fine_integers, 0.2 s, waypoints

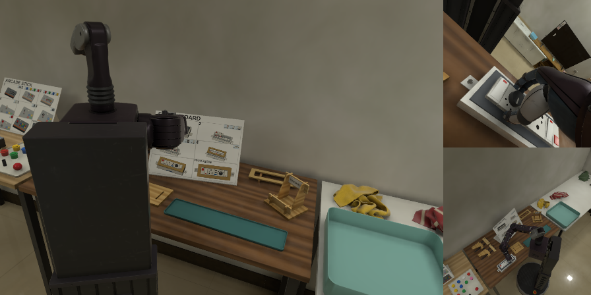R 318 84 52, 2 2 -100, -87 50 0, 39, tips 12 12 104, 20 64 105, 5 64 104, -9 36 47, -18 35 43. Base. Camera -726 -153 722, 88 -20 -44, -19 -98 7
31767,8351,5191,-15589,26965,202,3921,1226,1211,10434,1974,6397,10491,509,6389,10449,-872,3581,4692,-1836,3492,4268,0,0,0

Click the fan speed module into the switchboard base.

31795,8232,4138,-15592,26977,101,2473,1411,3772,9840,1882,5246,10317,448,5238,10186,-903,3524,4667,-1801,3492,4259,-12,17,1
